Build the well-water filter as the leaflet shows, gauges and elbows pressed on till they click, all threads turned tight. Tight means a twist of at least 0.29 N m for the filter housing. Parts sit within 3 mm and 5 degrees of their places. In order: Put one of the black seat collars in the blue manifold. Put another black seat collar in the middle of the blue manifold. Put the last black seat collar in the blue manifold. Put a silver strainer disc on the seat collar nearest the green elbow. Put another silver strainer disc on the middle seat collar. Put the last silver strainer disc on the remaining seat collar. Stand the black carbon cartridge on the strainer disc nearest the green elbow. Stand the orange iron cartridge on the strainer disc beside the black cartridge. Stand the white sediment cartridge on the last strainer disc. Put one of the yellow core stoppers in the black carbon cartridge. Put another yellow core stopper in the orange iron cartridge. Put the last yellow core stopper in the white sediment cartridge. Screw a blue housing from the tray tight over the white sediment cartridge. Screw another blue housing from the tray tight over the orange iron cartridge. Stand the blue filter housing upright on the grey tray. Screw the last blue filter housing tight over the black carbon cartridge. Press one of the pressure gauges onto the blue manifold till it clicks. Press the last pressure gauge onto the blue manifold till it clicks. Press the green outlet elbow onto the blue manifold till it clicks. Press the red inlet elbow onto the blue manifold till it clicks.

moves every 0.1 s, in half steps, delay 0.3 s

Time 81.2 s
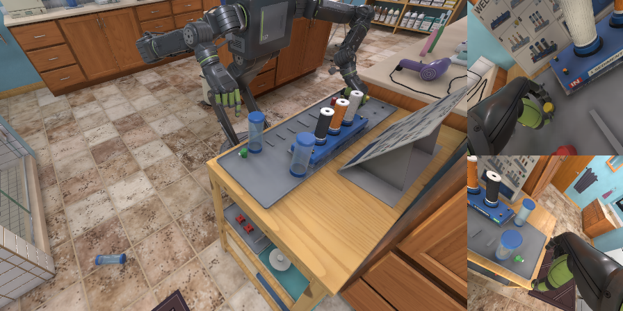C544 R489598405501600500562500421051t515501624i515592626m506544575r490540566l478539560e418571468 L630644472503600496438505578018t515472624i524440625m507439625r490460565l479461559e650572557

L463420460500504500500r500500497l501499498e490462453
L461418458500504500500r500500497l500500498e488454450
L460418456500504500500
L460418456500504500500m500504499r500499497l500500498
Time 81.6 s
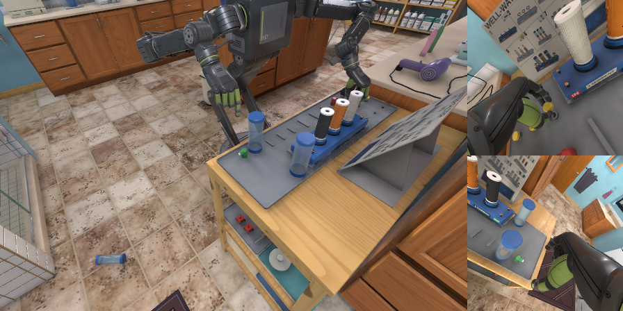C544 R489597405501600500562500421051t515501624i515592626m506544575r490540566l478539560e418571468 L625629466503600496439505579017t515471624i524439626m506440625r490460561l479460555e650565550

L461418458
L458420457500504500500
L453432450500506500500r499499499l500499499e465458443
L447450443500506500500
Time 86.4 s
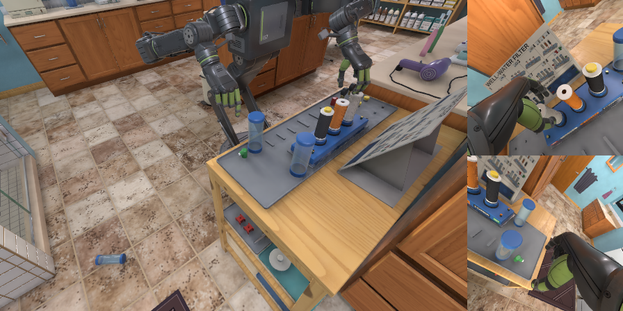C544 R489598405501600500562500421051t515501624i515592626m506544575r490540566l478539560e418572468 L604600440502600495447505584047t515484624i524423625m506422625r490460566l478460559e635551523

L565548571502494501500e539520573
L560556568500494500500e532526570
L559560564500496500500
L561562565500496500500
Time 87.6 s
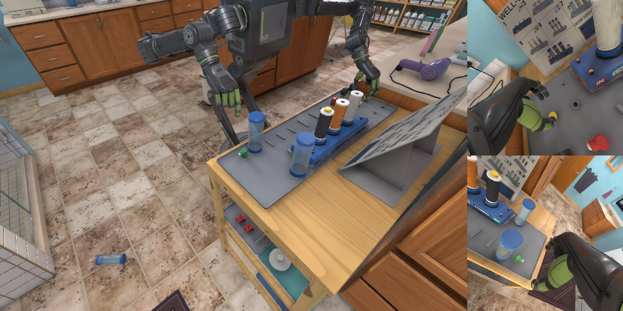C544 R489597405501600500562499421051t515501624i515592626m506544575r490540566l478539560e418572468 L642632481503600496439505579047t515484624i524423625m506422625r490460566l479461560e653566572

hold
hold
hold
hold
hold
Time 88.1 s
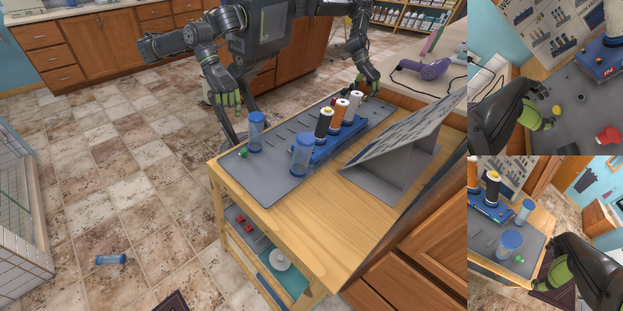C544 R489597405501600500562500421051t515501624i515592626m506544575r490540566l478539560e418572468 L644634483503600497438504579047t515484624i524423625m506422625r490460566l479461560e653566574

hold
hold
L500498500
hold
L500498500
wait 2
L499516502499500502500t500495500i500504500m501505500
L499534502
L499540502t500495500i500504500m500505500
L500536502t500496500i500504500m500505500
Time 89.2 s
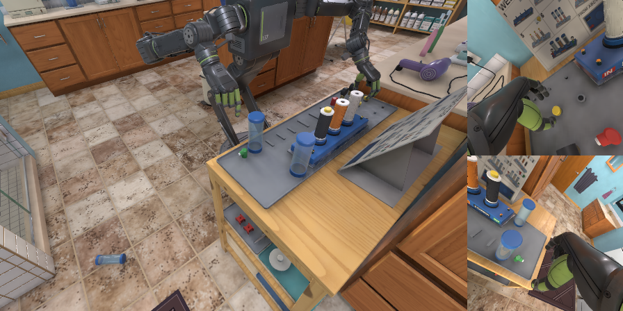C544 R489597405501600500562499421051t515501624i515592626m506544575r490540566l478539560e418572468 L644634483503600497438505579047t515484624i524423625m506422625r490460566l479461560e653567574

L500526502t500496500i500504500m500505500
L500514502t500496500i500504500m500505500
L500504502t500495500i500504500m500505500
Lt500495500i500504500m500505500
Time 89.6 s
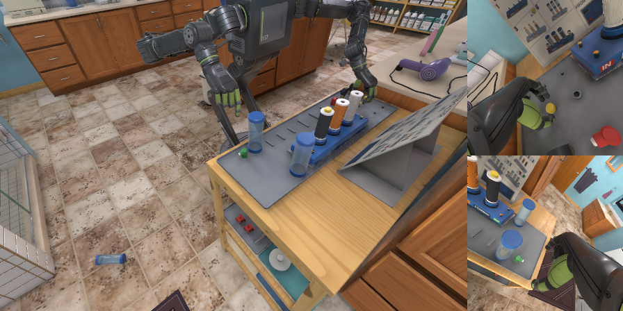C544 R489597405501600500562500421051t515501624i515592626m506544575r490540566l478539560e418572468 L644643483502600497438504579034t515478625i524429625m506430625r490460566l479461560e652571573

Lt500495500i500504500m500505500
Lt500495500i500504500m500505500
Lt499500500i500504501m500501500
Li500504500
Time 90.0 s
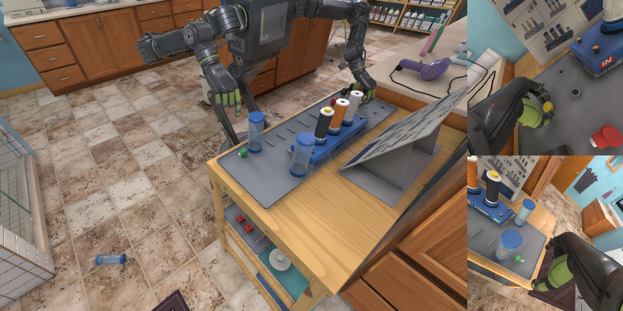C544 R489597405501600500562499421051t515501624i515592626m506544575r490540566l478539560e418572468 L643644483502600496438504579022t515472625i524435625m506436626r490460566l479461560e652572573

L500496502i500506500
L498478500t501494499i500502499m500503499
L495456495t501488497i499502499m500505498r500500498l500499498e503474497
L480440476t502486497i499503499m500506498r500500497l500500497
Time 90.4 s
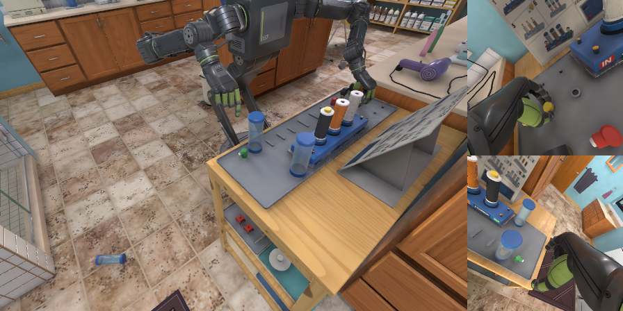C544 R489597405501600500562499421051t515501624i515592626m506544575r490540566l478539560e418572468 L643644483502600496438504579020t515473625i524438626m507437626r490460566l479461560e652572573

L460434456t501490498i499504499m499505499r500500497l501500497
L452432446m499505498r500500497l501500497
L449430445r500500497
L451432444r500500497l500500498
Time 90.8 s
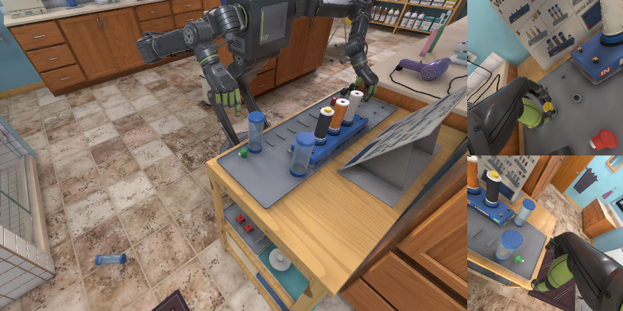C544 R489597405501600500562499421051t515501624i515592626m506544575r490540566l478539560e418572468 L640634479502600496438505579017t515470625i524438626m507438626r490460564l479461557e653566567

L451430444r500500497l500500498e486466427
L452430446e481462431
L450430446r500499498l500499498e474462428
L449432445e470466429
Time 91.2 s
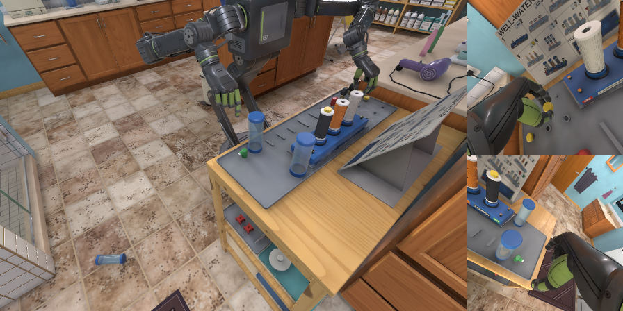C544 R489598405501600500562500421051t515501624i515592626m506544575r490540566l478539560e418571468 L629619466502600496438504579017t515470625i524439626m506438626r490460560l479461554e650560552

L449434445e467464434
L446446439r500499499l500499499
L440466432
L437480427
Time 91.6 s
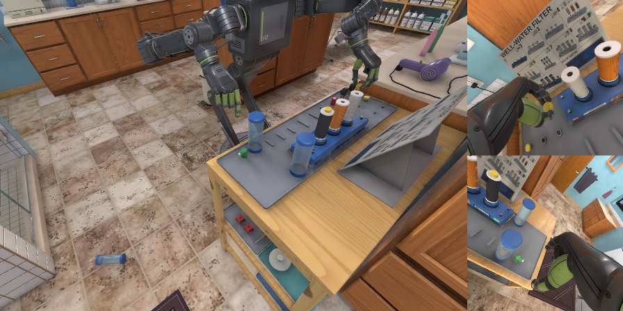C544 R489597405501600500562499421051t515501624i515592626m506544575r490540566l478539560e418571468 L616602451502600496438504579017t515470625i524439626m506438626r490460558l479460552e644552536

L435494428r499499499
L438498431t501490497i499505498m500505498e433496430
L443498436t501489497m500506498r500499499
L455496451t501487496i499506498r500499499
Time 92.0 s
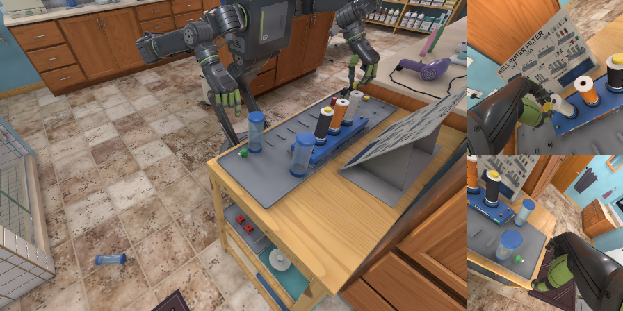C544 R489598405501600500562500421051t515501624i515592626m506544575r490540566l478539560e418571468 L603598435502600497438504579017t515470625i524439626m506438626r490459557l478459551e631551519

L470498470
L486498487t500490497i499505498
Lt500492498i499504499m500505498
hold
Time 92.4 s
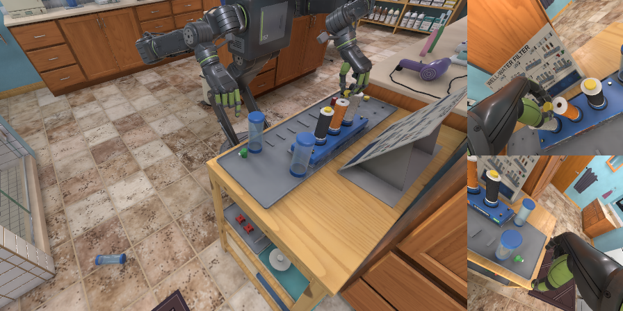C544 R489598405501600500562500421051t515501624i515592626m506544575r490540566l478539560e418571468 L593598424502600497438504579017t515470624i524439625m506438626r490458556l478459551e620550509

hold
hold
hold
hold
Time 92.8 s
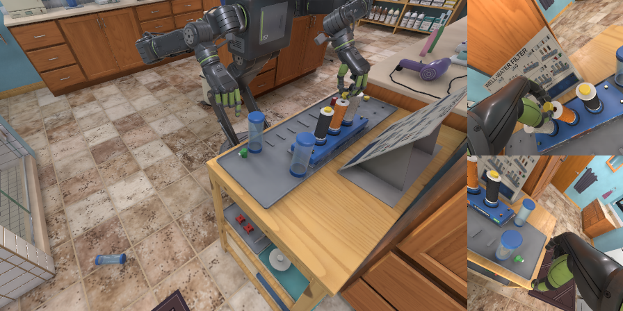C544 R489597405501600500562500421051t515501624i515592626m506544575r490540566l478539560e418571468 L592598422502600496438504579017t515470625i524439625m506438626r490457556l478459551e619551508

hold
hold
L501496504
hold
L501496504
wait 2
L498504500504500499500
L496512499506500499500
L496514499504500499500
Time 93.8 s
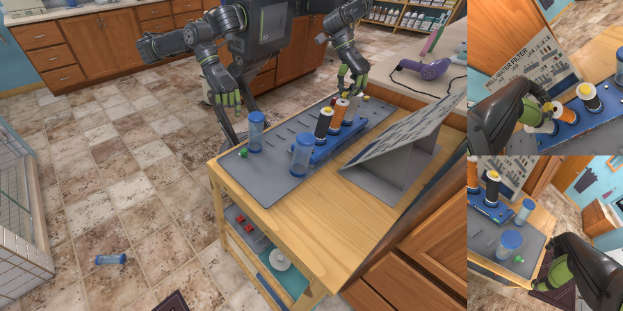C544 R489597405501600500562500421051t515501624i515592626m506544575r490540566l478539560e418571468 L592598422502600497438504579017t515470625i524439625m506438626r490457556l478459551e619550508

L499512502
L501512504
L501512504
L501508504
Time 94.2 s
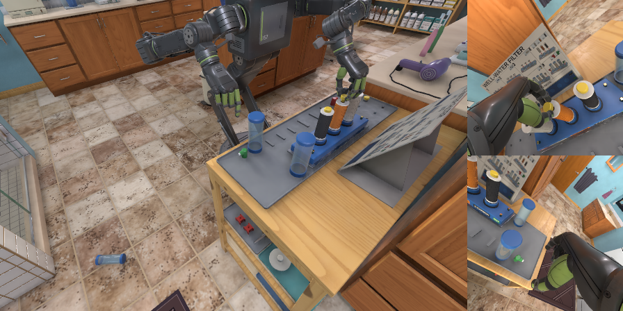C544 R489598405501600500562500421051t515501624i515592626m506544575r490540566l478539560e418571468 L591601422503600499438502579017t515470625i524439625m506438626r490457556l478459551e617552507

hold
L500498502
hold
Lt500493498i499503499m500504498
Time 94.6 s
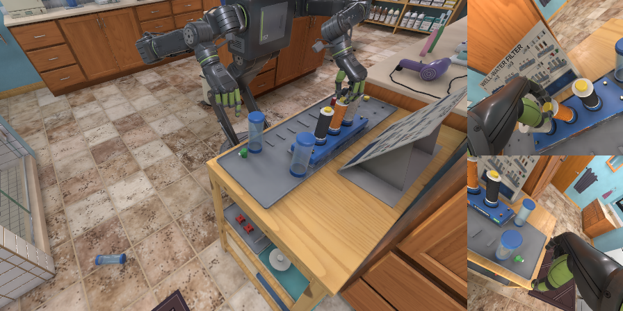C544 R489597405501600500562500421051t515501624i515592626m506544575r490540566l478539560e418571468 L591603422503600499438502579017t515470625i524439625m506438626r490457556l478459551e618553507

L501498504500502500500t500498500i500501500m500501500
Lt500501500i500499500m500499500
L500498502500502500500t500503500i500497500m500497500
Lt500505500i500495500m500495500
L501494504t500514500i500484500m500485500r500500503l500501502
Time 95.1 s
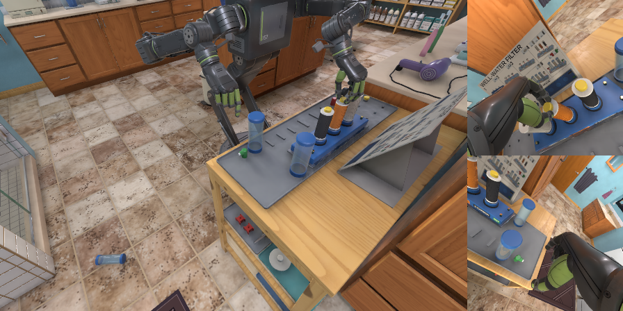C544 R489598405501600500562500421051t515501624i515592626m506544575r490540566l478539560e418571468 L591603422503600500439502579019t515472625i524438626m506437626r490457556l478459551e618553507

L501488504t500510500i500487500m500487500r500501504l500502505
L504474507m500492500r500502507l500501504
L513466517
L535478541r500499503l501500502e539482532
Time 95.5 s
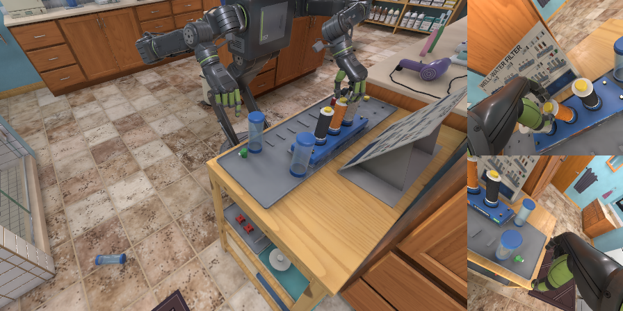C544 R489598405501600500562500421051t515501624i515592626m506544575r490540566l478539560e418571468 L591602422503600500440502580044t515483625i524425626m506424626r490458559l478460554e618553507

L557496562498500500500r500500502e562488553
L568506574r500500502l500500502
L571510577l500500502
L570516575r500501501
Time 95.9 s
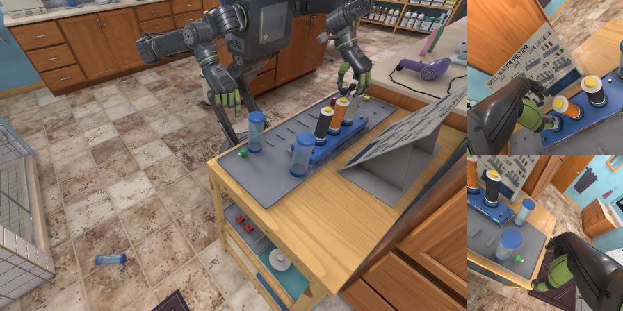C544 R489598405501600500562500421051t515501624i515592626m506544575r490540566l478539560e418572468 L599598430503600499440503580047t515484625i524423626m506422626r490459564l479460557e627549514

L567522572500498500500
L563532571l501500501e547512575
L562540569500500500500
L562542569
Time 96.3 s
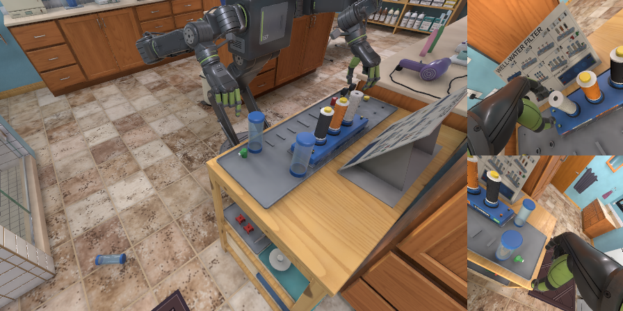C544 R489597405501600500562499421051t515501624i515592626m506544575r490540566l478539560e418572468 L616603448503600498439503579047t515484625i524423626m506422626r490460566l478460559e641553531

L562544569
L562544569
L562544567498500500500e521518583
L562544567
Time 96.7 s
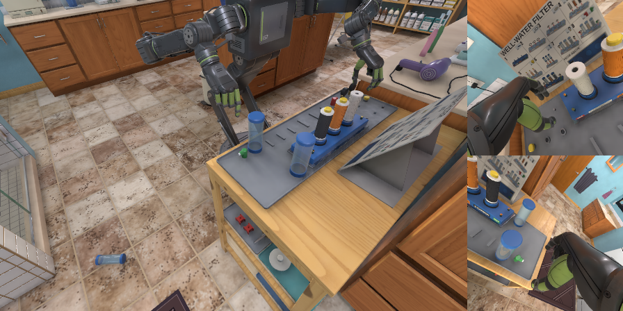C544 R489597405501600500562499421051t515501624i515592626m506544575r490540566l478539560e418572468 L628611461503600498439503579047t515484625i524423626m506422626r490460566l479461560e649558549

L564544567
L562546569
L562544569
L559542566498498500500
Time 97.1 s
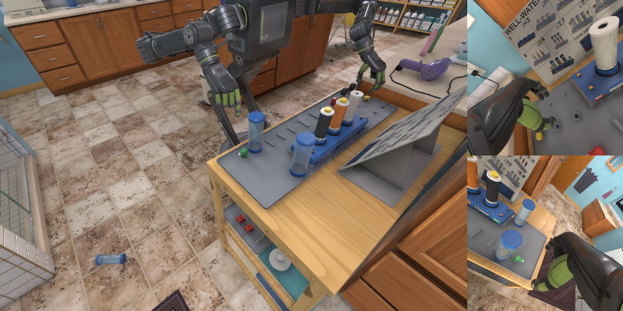C544 R489598405501600500562500421051t515501624i515592626m506544575r490540566l478539560e418571468 L643623478503600497439504579047t515484625i524423626m506422626r490460566l479461560e653562568

L554538559e493506562
L542528545e494496543
L530518530e495502528
L514508515e497502513
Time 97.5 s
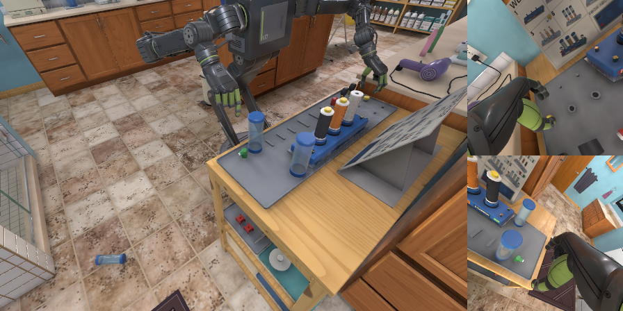C544 R489597405501600500562499421051t515501624i515592626m506544575r490540566l478539560e418571468 L655632492502600497438504579047t515484625i524423626m506422626r490460566l479461560e652565585

L503502505
hold
hold
hold
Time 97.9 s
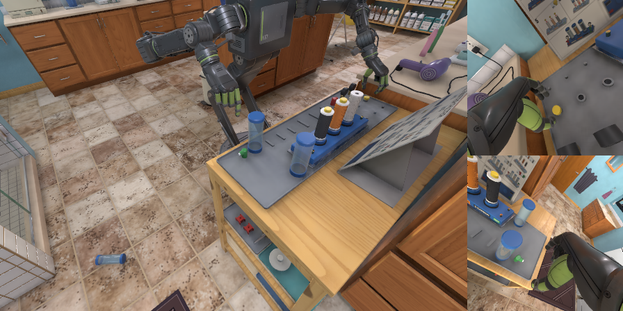C544 R489597405501600500562499421051t515501624i515592626m506544575r490540566l478539560e418571468 L658634494502600496438504579047t515484625i524423626m506422626r490460566l479461560e651565589

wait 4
L500500500
hold
hold
hold
L498516500t500494500i500505500m500506500
L498532500
L498538500t500494500i500505500m500506500
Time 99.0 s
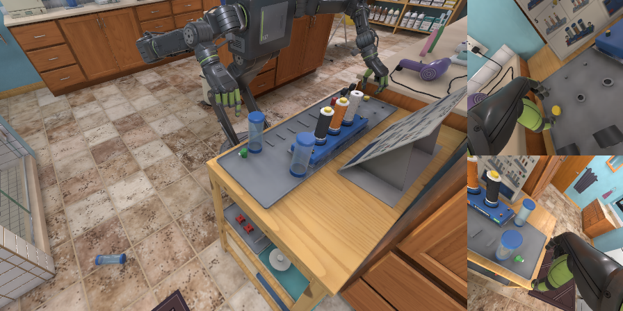C544 R489597405501600500562499421051t515501624i515592626m506544575r490540566l478539560e418571468 L658634494502600496438504579047t515484625i524423626m506422626r490460566l479461560e651565588

L500534500t500495500i500505500m500506500
L500524500t500495500i500506500m500506500
L500514502t500495500i500506500m500506500
L500506502t500495500i500506500m500506500
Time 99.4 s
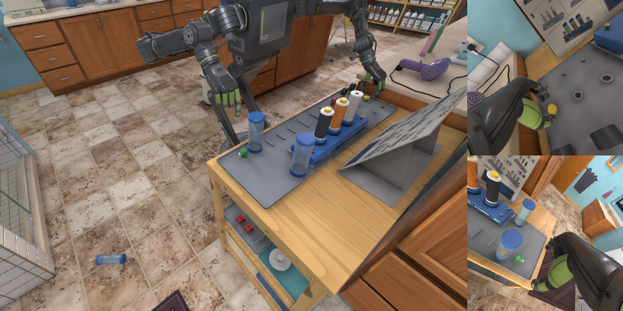C544 R489597405501600500562499421051t515501624i515592626m506544575r490540566l478539560e418571468 L658641494502600497438504579035t515478625i524428626m506429626r490460566l479461560e651568586

Lt500494500i500506500m500506500
Lt500494500i500506500m500506500
Lt500499499m500501499
Lt501493498i499502499m500503498
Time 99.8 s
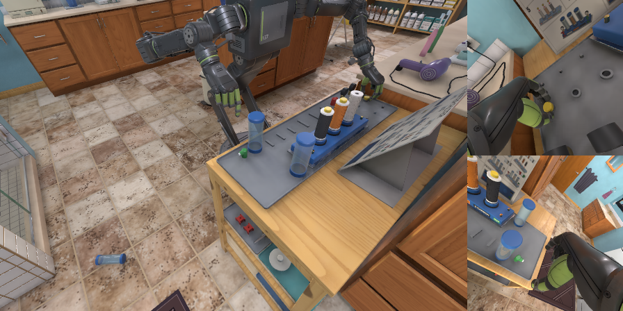C544 R489597405501600500562499421051t515501624i515592626m506544575r490540566l478539560e418571468 L658644494502600496438504579020t515472625i524437626m506437626r490460566l479461560e651569586

Lt501488496i499503498m500505497r500500498l500500498
Lt501487497i499504498r500500497
Rt500498500i501502500m500500504 Lr500500497l500500497
Rt500494500i504507500m499503521 Lt501489497r500500497
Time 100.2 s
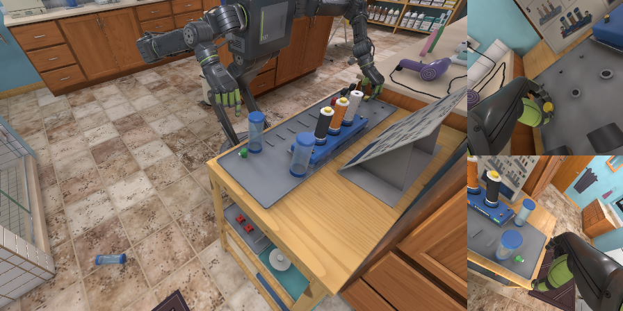C544 R489597405501600500562499421051t515501624i515592626m506544575r490540566l478539560e418571468 L658644494503600496438504579018t515471625i524438626m506439626r490460566l479460559e651569586

Rt500490500i506511500m499524542 Lm500506498r500500497l501500498
Rt500489499i507510499m500548542 Lr500500497l501499498
Ri505506499m501556525
Rm501534506 Li499505499r500499497l500500498
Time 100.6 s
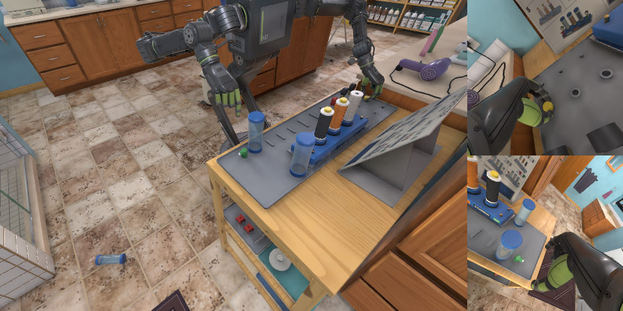C544 R489597405501600500562499421059t515497624i518597626m505545590r490540566l478539560e418571468 L658644494502600496438504579017t515470624i524438625m506439625r490460562l479460556e651569586

Ri501501500m501518500
Lr500499498l500500498
R502498501t500508501i500496501m500494500 L500496502
R519498493503500503500t500509501i500487501m500487500 L498478499i499506498r499499498l500499498
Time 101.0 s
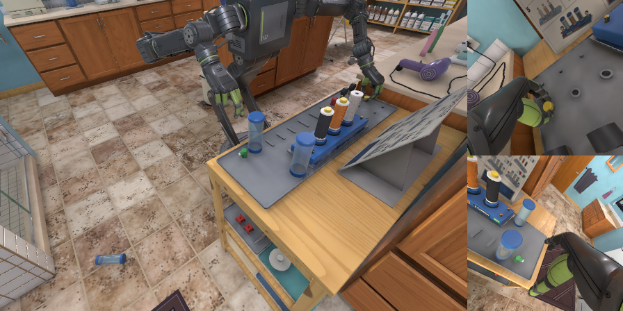C544 R489597405501600500562499421096t515488623i524606624m506603625r490540566l478539560e418571468 L658644494503600496438504579017t515470624i524438626m507439626r490460558l479460553e651569586

R539500484505502505500t500508501 L492456494
R563502472508504506500t500506500 L476446471
R582504463511504510500 L456444449t500488497r500498499l500499500
R593504459513504509500t500505501i500501500m500497500l501500499 L445442435e507484430
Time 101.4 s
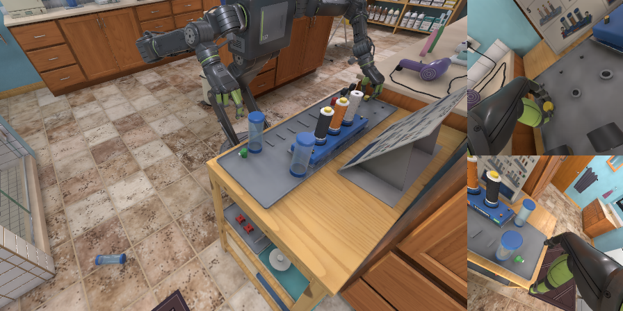C544 R492597404499600501561502421084t515496624i524595627m506595625r490540566l478539560e420568463 L657641494503600496438504579017t515470624i524438626m507439626r490459557l479459551e651568586

R595504460513504509500t500501500m500499500l501500500 L442444434e506476422
R594502462513504509500e597434427 L442442434
R594500462511504510500 L441440436
R593498461510504508500i500499500m500501500 L441438436
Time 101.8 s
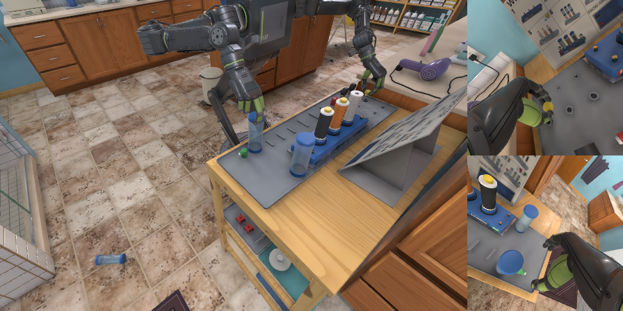C544 R510599396493599511559513420075t515502625i524593626m506592625r490540566l479539559e436554444 L647629482502600496438504579017t515470624i524438625m507439626r490457556l478458551e653564573

R594504462513504509500 L441444436
R592502463510504508500 L442442434
R585504467508504508500 L442440434
R564504476508502506500 L441440436500502498500
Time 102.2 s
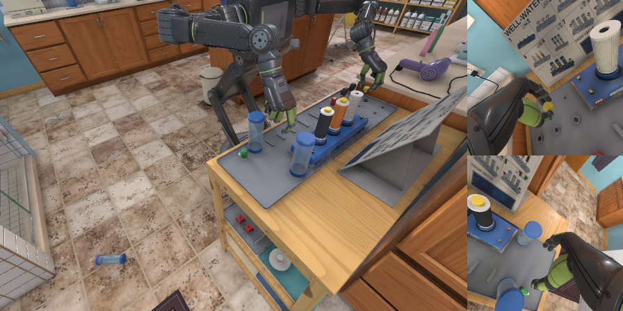C544 R531600387486597522555526421076t515501624i524592626m506592625r490540566l479539560e462543431 L635616467502600497438504579017t515470624i524438625m507439626r490457556l478458551e651559555

R544502485505502503500 L439442435
R521500495 L439456435e456474420
L441468436e453480425
L452484448e458490440
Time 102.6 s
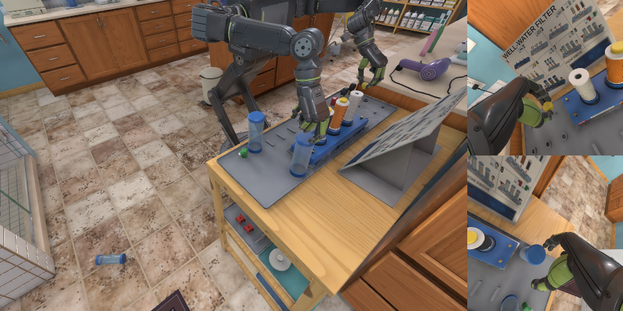C544 R548602380481593530551536422076t515501624i524592626m506592625r490540566l479539560e482543427 L620602449503600497439505579017t515470624i524438625m507439626r490457556l478458551e644553537

R499498502 L469494464
L485500483
hold
hold
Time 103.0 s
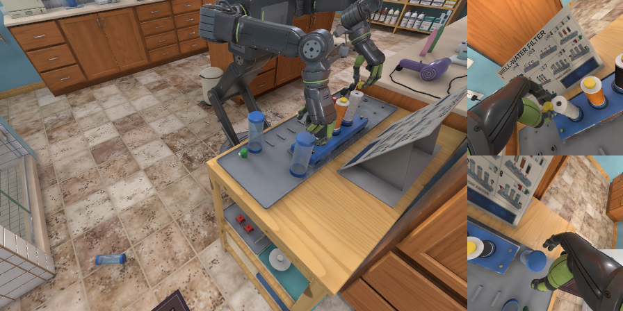C544 R549602379481593530551535422076t515501624i524592626m506592625r490540566l479539560e483543427 L610598438503600497439505579017t515470624i524438625m507439626r490457556l478458551e635550524

hold
hold
hold
hold
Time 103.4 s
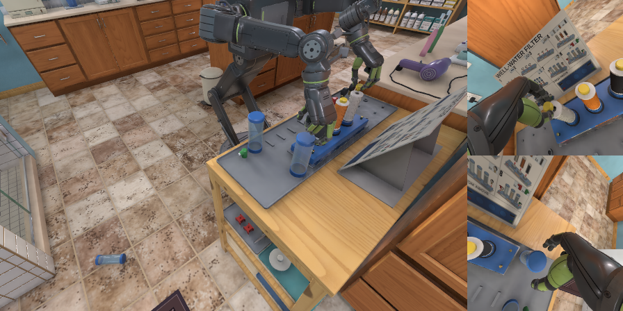C544 R549602379481594530551535422076t515501624i524592626m506592625r490540566l479539560e483543427 L609598436503600496439505579017t515470624i524438625m507439626r490457556l478458551e635550523

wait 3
L501496504
L501496506
hold
hold
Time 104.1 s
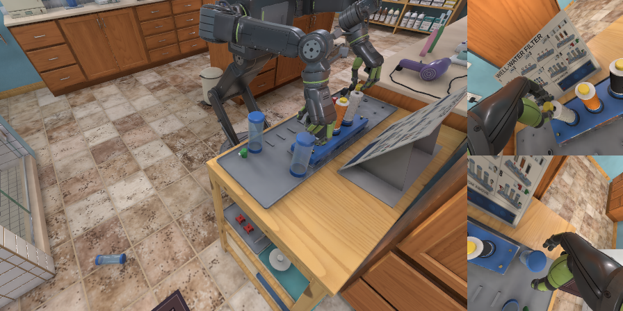C544 R549602379481594530551535422076t515501624i524592626m506592625r490540566l479539560e483543427 L609598436503600496439505579017t515470624i524438625m507439626r490457556l478458551e635550523

Lt502487497
hold
R500508502 L500500502
R500530502 L498506500496498501500
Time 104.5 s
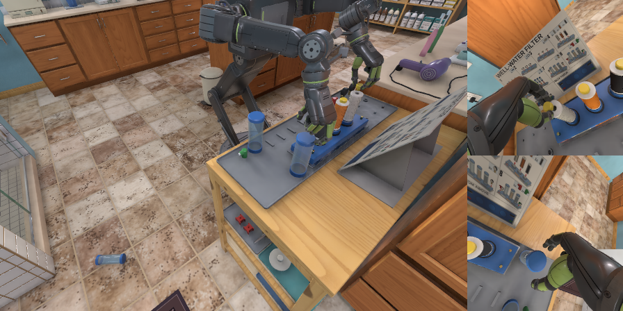C544 R549602379481594530551535422076t515501624i524592626m506592625r490540566l479539560e483543427 L609598437503600496439505579017t515470625i524438625m507439626r490457556l478458551e635550523

R500546502500498502500 L498512499
R500548502 L500514500498500500500
R501540504 L500512502
R499526504 L501512504
